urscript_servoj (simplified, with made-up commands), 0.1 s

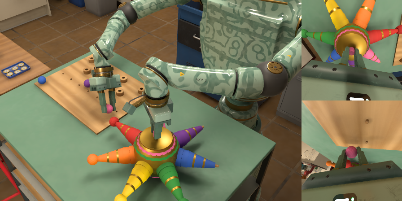R joints 48 53 -51 96 95 -69 -44, 535 -252 910, 34 44 -83, -93 4 -36, 31. L joints 89 3 -78 56 116 -116 63, 574 23 1013, 1 0 -100, -47 -89 0, 16. Torso joints 355. Base. Camera 1050 468 1700, -54 -53 -65, -69 72 -2
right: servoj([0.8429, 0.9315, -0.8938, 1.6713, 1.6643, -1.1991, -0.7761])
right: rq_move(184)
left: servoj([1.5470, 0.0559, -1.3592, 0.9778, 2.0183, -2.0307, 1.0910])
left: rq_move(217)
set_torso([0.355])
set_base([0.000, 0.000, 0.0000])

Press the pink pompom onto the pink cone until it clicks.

right: servoj([0.7683, 0.9734, -0.8891, 1.8423, 1.4933, -1.1120, -0.9981])
right: rq_move(207)
left: servoj([1.5412, 0.0566, -1.3598, 0.9775, 2.0154, -2.0271, 1.0857])
left: rq_move(255)
set_base([0.000, 0.000, -0.0002])
